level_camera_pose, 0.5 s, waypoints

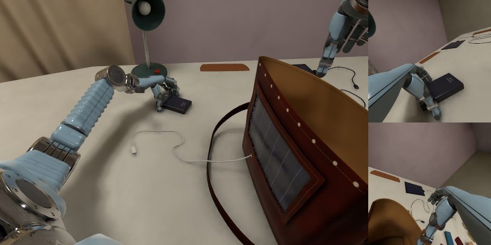R 299 187 395, 0 100 0, 58 0 81, 108, tips 16 23 126, 25 155 127, 7 155 127, -11 156 122, -28 156 103. L -65 478 626, 31 94 -14, -53 5 -85, 94, tips 16 -34 127, 25 -144 128, 7 -144 128, -11 -145 122, -27 -148 106. Camera 495, 0 69 72, 100 0 0
R575547349500600500558500581108t500500500i500500500m500500500r500500500l500500500 L484619407531594486447505415094t500500500i500500500m500500500r500500500l500500500

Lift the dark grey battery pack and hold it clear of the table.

R575547349500600500558500581105t500505500i500494500m500495500r500495500l500497502 L484620406531594486447505415078t500491501i500509500m500509500r500510500l500509500
